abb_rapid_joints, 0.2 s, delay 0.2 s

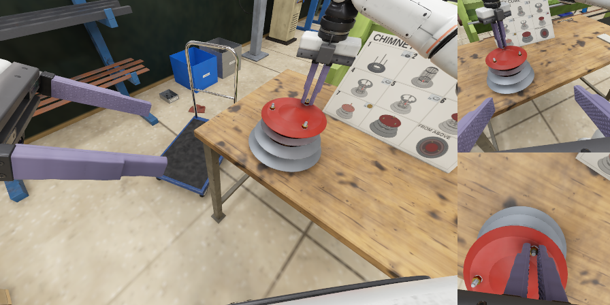R joints 94 35 -80 57 86 -102 -125, 593 -309 158, 0 0 -100, -54 -84 0, 12. L joints 44 39 -6 135 -80 90 4, 349 79 298, 21 -83 -52, -95 -29 8, 128. Torso joints 370. Base. Camera 147 -10 475, 64 -8 -76, -13 -99 0
T_ROB_R: MoveAbsJ [94.0,34.9,-80.4,57.4,86.4,-101.9,-124.9], vmax, fine, tool0;
T_ROB_R: g_MoveTo 12.1;
T_ROB_L: MoveAbsJ [44.5,38.7,-5.6,135.2,-80.3,90.4,4.2], vmax, fine, tool0;
T_ROB_L: g_MoveTo 128.0;
Set_torso [370.2];
Set_base [0.0,0.0,0.0];

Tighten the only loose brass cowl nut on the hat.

T_ROB_R: MoveAbsJ [94.5,35.1,-81.0,57.5,87.0,-101.7,-75.8], vmax, fine, tool0;
T_ROB_R: g_MoveTo 9.1;
T_ROB_L: MoveAbsJ [44.9,38.7,-5.7,135.0,-80.1,90.5,4.4], vmax, fine, tool0;
Set_torso [368.6];
